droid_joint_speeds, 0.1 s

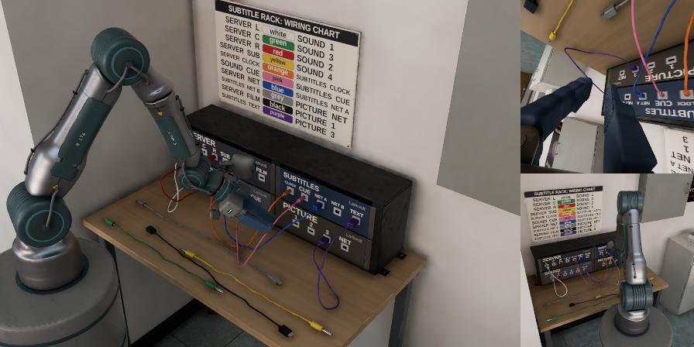R joints 33 30 132 40 -36 -7, 455 -383 211, 37 -69 -63, 91 39 11, 25. Torso joints 232. Base. Camera -738 -980 1170, 76 40 -52, 46 -89 -1

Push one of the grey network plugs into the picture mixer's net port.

[-0.16, 0.39, -0.35, 0.98, -0.09, -0.21, 0.72, 0.000, 0.000, 0.000, 0.00]
